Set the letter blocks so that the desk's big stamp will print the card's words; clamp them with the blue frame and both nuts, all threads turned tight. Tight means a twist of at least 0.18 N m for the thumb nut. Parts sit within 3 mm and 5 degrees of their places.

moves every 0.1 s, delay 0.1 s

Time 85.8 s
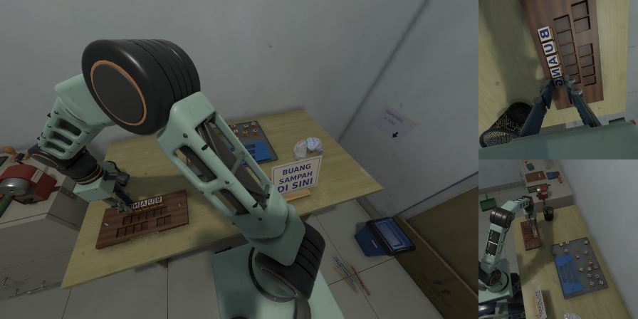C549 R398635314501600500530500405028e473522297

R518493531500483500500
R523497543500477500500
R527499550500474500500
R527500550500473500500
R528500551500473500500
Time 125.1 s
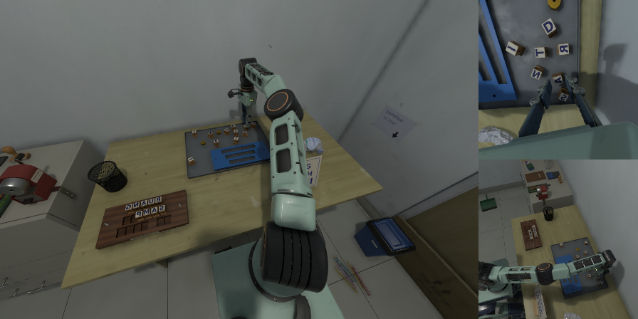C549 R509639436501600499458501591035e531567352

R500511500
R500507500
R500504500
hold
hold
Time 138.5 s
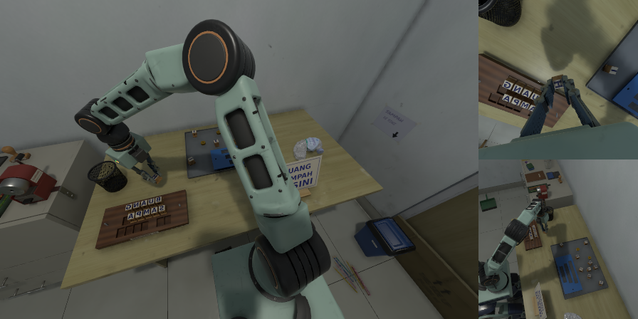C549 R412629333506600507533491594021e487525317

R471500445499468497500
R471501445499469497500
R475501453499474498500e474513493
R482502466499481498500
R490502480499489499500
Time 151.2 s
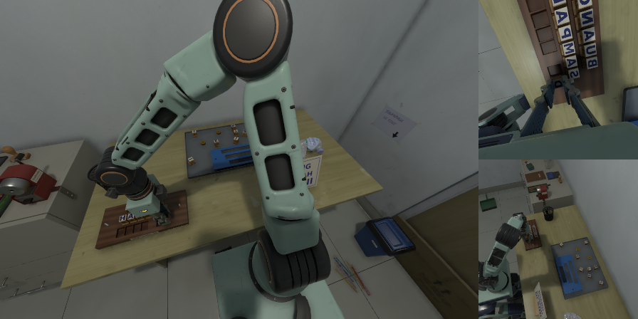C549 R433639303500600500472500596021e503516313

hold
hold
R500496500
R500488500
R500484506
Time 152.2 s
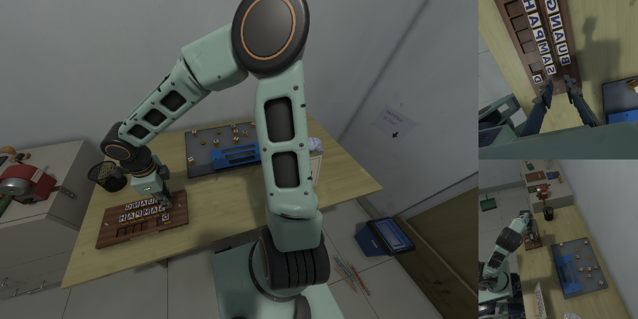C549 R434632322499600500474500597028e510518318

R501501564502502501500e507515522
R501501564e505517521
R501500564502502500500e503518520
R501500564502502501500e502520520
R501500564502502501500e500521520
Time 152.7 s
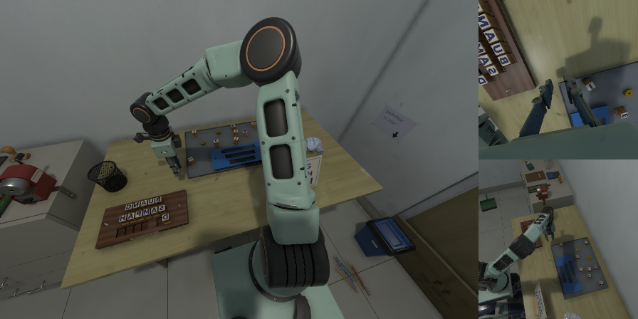C549 R435632357498600502477498597028e513528330

R502501564e497523520
R501500564502501501500e494524519
R500500564503502501500e492526518
R500500564e488530518
R500501564502501501500
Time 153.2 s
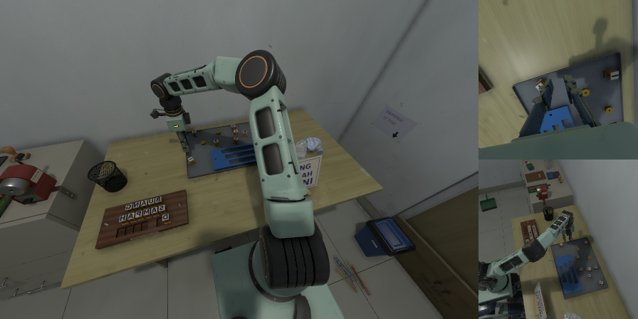C549 R436633392498600504480496598028e509543341

R500501561502502501500
R500500557
R499501549503501501500
R499505539
R499507527
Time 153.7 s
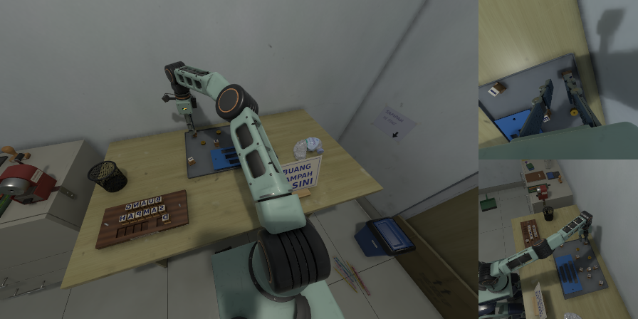C549 R437634420496600506482494598028e494564347

R498505514
R498501504501501500500
hold
hold
hold
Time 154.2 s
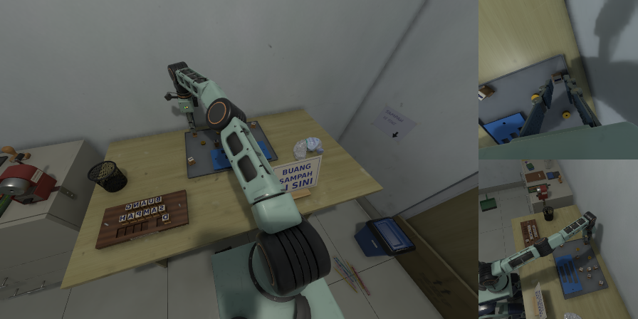C549 R437636423497600506483493598028e489569346

R500501500500500500507
R500507500
R500512500
R500514500500499499500
R500513500
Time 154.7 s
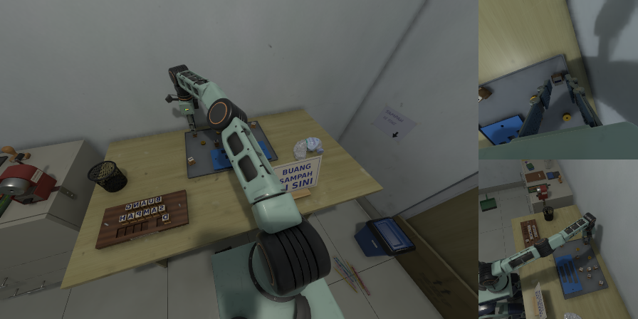C549 R437640423497600506483493598035e490570347

R499510500
R500505501
hold
hold
hold
R500500500499500500465
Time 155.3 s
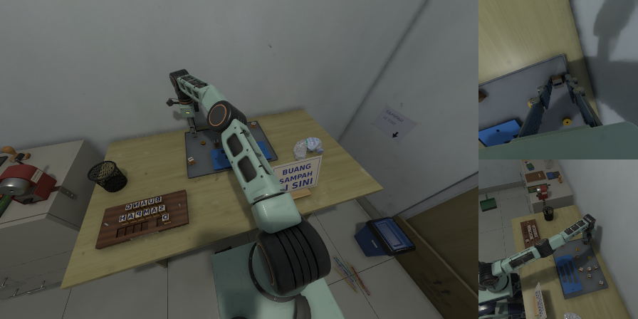C549 R437643424497600506482493598035e489571347

hold
R500501499
hold
hold
hold
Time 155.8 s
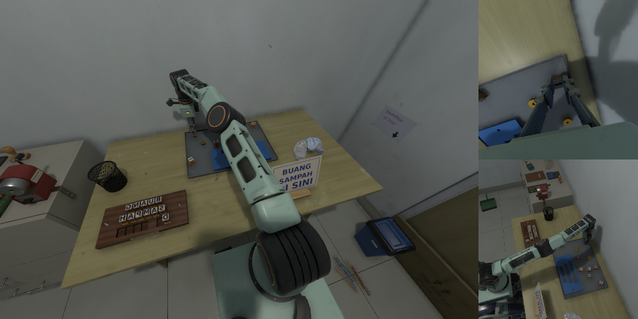C549 R437643423497600506482494598021e489572347

R500496500
R500490500
R500483500501500500500
R500478500
R500476495
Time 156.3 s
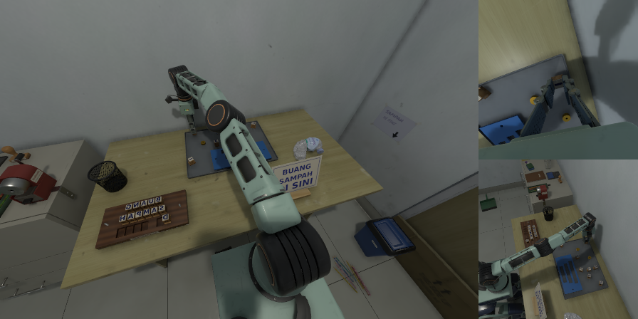C549 R437636424497600507482493598021e488570346

R499480486
R498485475499500499500e525469498
R497491463499499499500
R496496455499499499500
R497499448498499499500
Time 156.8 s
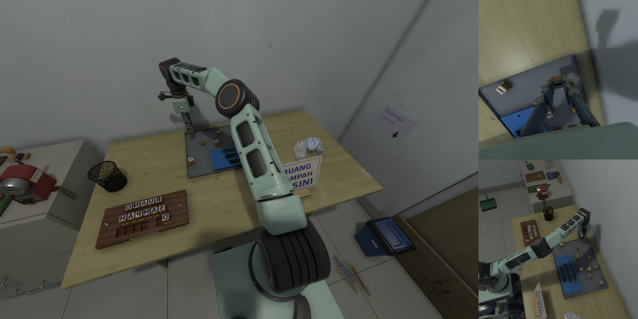C549 R435629408499600507482493598021e500552344

R497501443498498499500
R496501441498498498500e516471486
R496500440e511474485
R496500442498498498500e507477484
R496500441498498498500e503478483
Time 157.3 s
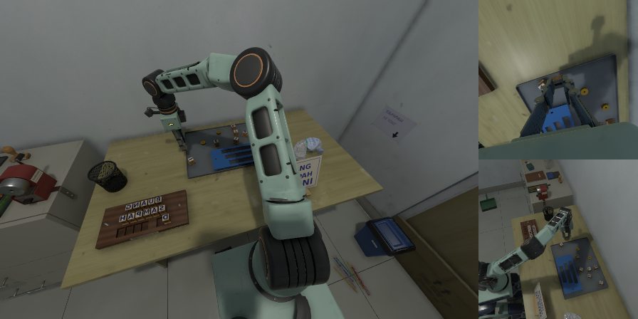C549 R433629377501600505479495598021e508535335

R495500441498499498500e500480483
R495500441498499498500e499481482
R496500441498498498500e497483482
R496500442e496484482
R495500441499498499500e494486483
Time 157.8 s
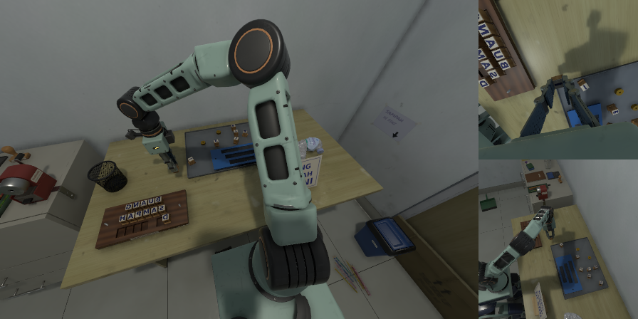C549 R431629346503600504476497597021e507524325

R496500441499498498500
R496500442
R496500442498499498500
R496500442
R496501446498499499500
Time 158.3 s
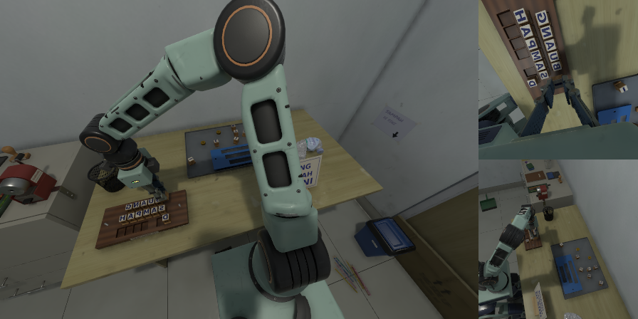C549 R428629314506600503473499596021e502518314

R497501459499499499500e489498492
R498502473499499499500
R499502487
hold
hold
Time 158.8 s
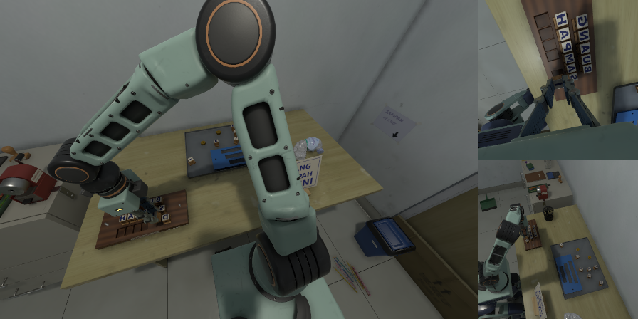C549 R427630301507600502472500596021e498517312

hold
R499507500
R499514500
R499516500
R499513500
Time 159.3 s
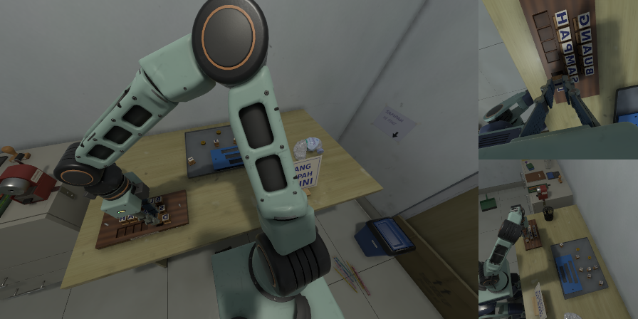C549 R427634301508600502472500596021e496519313

R500510500
R500507500
R498503501
R496502502
R497502502499500503500
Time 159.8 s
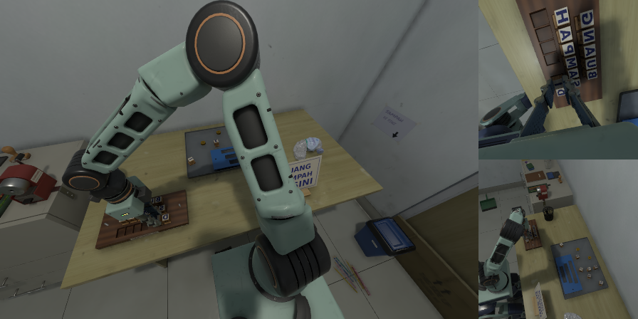C549 R426638301508600501472501596021e494521315

R500502502499500506500
R501503502499500507500
R502503502499500506500
R502503501
R501503500
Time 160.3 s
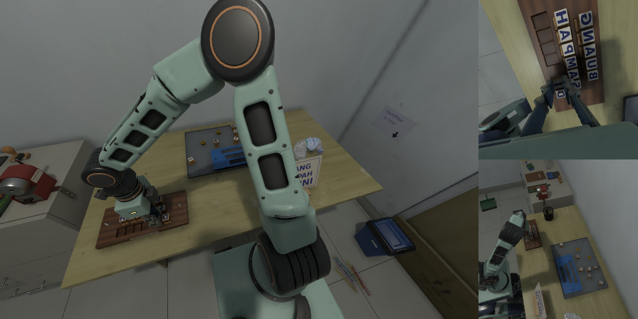C549 R427639301498600499472501596021e499519315

R500502499
R500501500500500500500
R500501500
hold
R500501500500500500510
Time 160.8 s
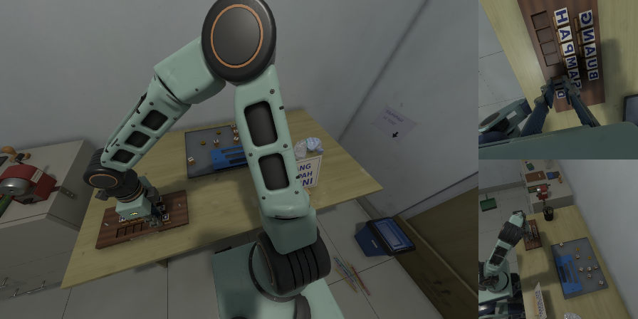C549 R427639301498600499472500596021e499518314

R500501500500500500507
hold
hold
R500499500
R500493500
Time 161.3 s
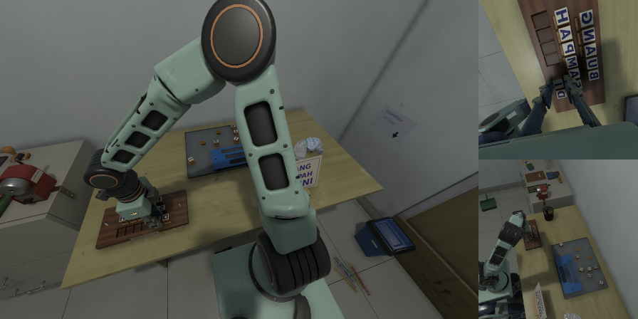C549 R427639301498600499472500596028e499518314

R501486502
R506485508500498500500
R512488518500496500500e519498504
R521493533500493500500
R528497545500491499500
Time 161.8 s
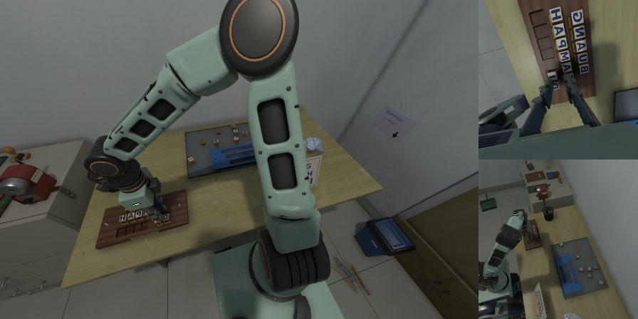C549 R432633309498600499467500594028e509516315

R532499550501490499500
R533500551501489500500
R534501551501489500500e535509514
R534501552501489499500
R533500551501489499500
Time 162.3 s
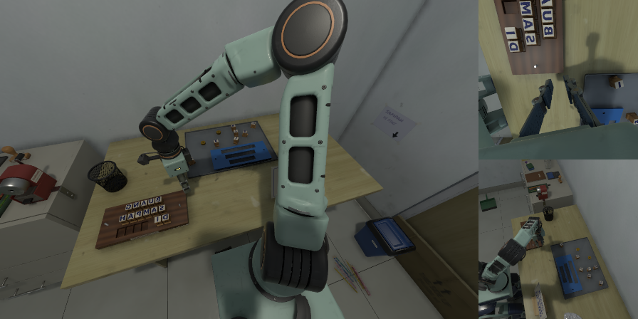C549 R450632336498600500449499586028e527520321

R533500551501489499500
R533500552501489499500
R533501552501489500500
R534501552501489500500e525517512
R534500552502489499500e522519512
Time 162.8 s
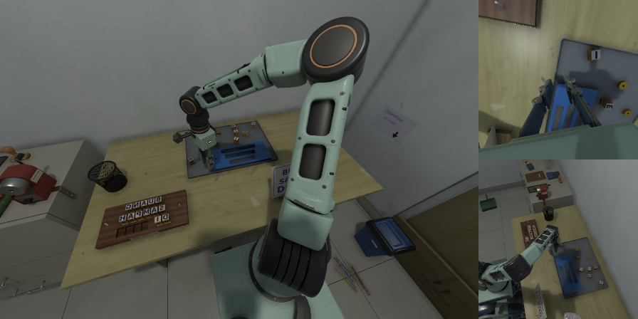C549 R468633364498600500432499573028e542528328

R533500552502489499500
R533500551501489499500
R533500551501490499500
R532500552502489499500
R532500552502489500500
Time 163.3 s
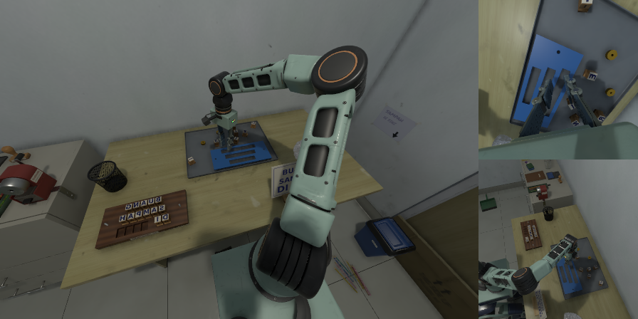C549 R487633392499600501419498558028e550539334

R533501552501489500500e507525515
R533501551501489499500e502526516
R532500551502489499500e497526516
R532500552502489499500
R533500551502489499500
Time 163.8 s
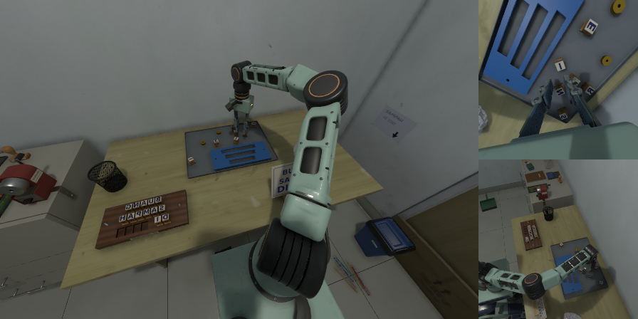C549 R505633420499600502409498541028e550553343

R530501549502490499500
R526500545502491499500
R521503537501492499500
R515507527501494499500
R509506517
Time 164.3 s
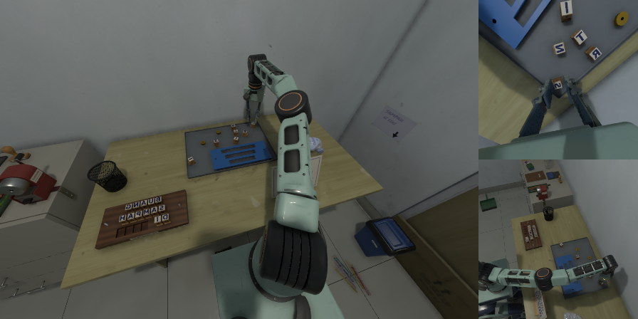C549 R520635440499600502403499526028e534570352

R503502508502499499500
hold
R499499501
R499500500500500500507
R499504500
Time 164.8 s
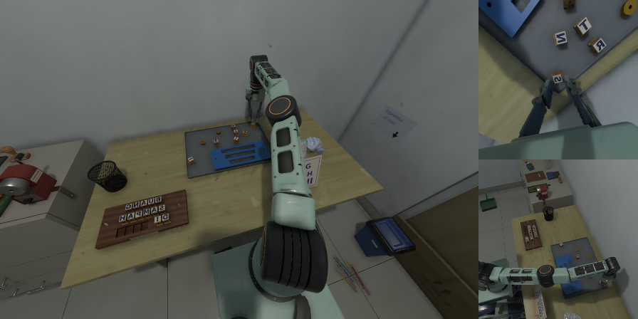C549 R520636442500600503403499525030e532571353

R499510500
R499514500499500500500
R500513500
R500511500
R501507500
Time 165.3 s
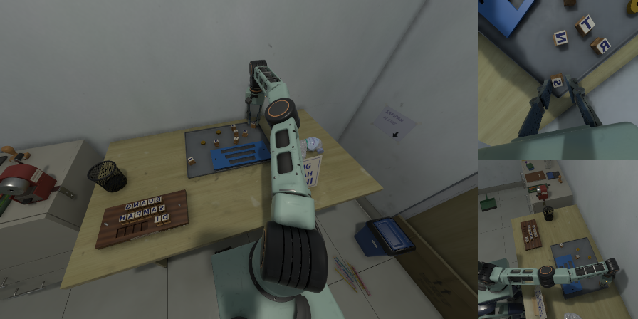C549 R520642442500600502403500525035e532574353

R500504500
hold
hold
R500500500500500500465
hold
hold
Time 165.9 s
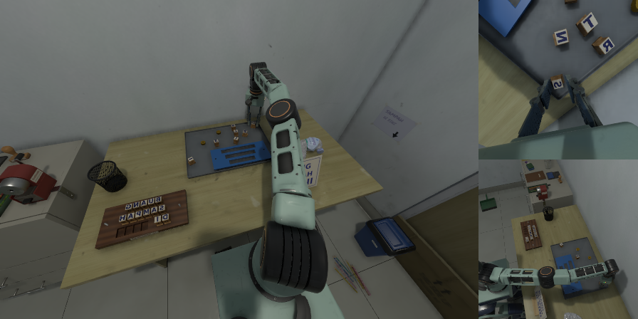C549 R520643442500600502403499525033e533574354

hold
hold
R500495500
R500488500
R500481500
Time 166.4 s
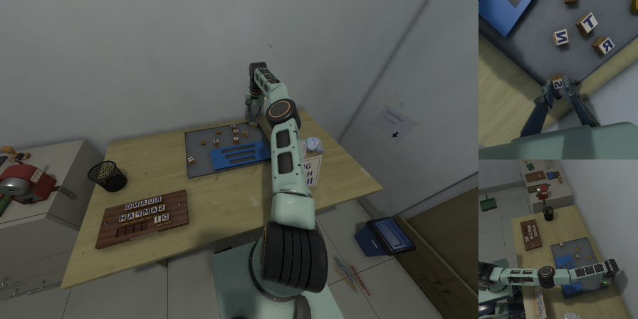C549 R520641442500600502403499525021e532573353

R500478500501500500500
R497478495
R491480487500502499500
R484486478499505499500e524476490
R479493470499506500500
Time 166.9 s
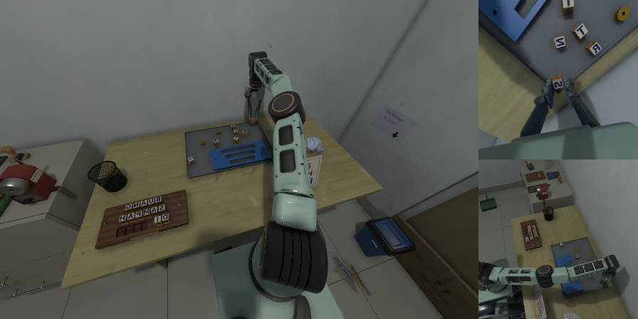C549 R517630439501600503404500527021e538564350

R476497465500507501500
R471499459500508501500
R466500453500510500500
R465500451500510500500e509473483
R465500450500510500500e505476485
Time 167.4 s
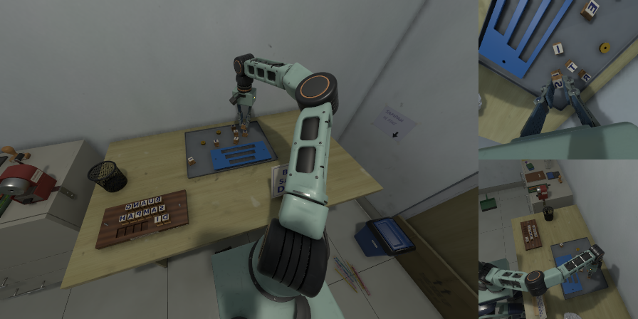C549 R502629417502600505409500542021e549547340

R465500450500510500500e499477486
R464500450500510500500e494477487
R463500450500510500500e489478488
R464500451500510500500e486479488
R464500451500510500500e484481489
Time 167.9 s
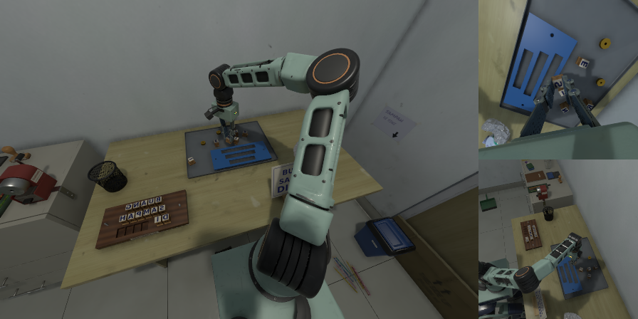C549 R482629391504600506418499558021e545535332

R465499451500510500500
R465500451500510500500
R464500451501510500500
R465500452501510500500
R465500451500510501500e475489491
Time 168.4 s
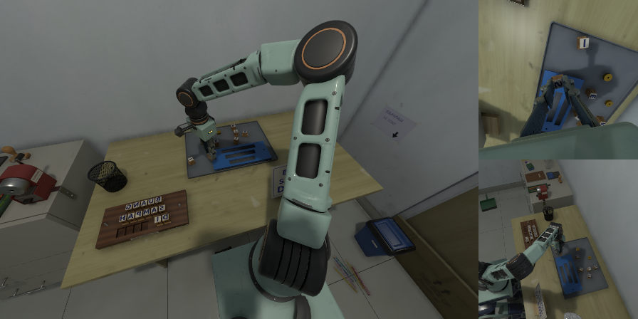C549 R463629364506600508431498572021e532524326

R465500451500510501500e474491492
R465499451501510500500e470491491
R465499451501510500500e467492490
R464500451501510501500e466494490
R465501451501510501500e465497491
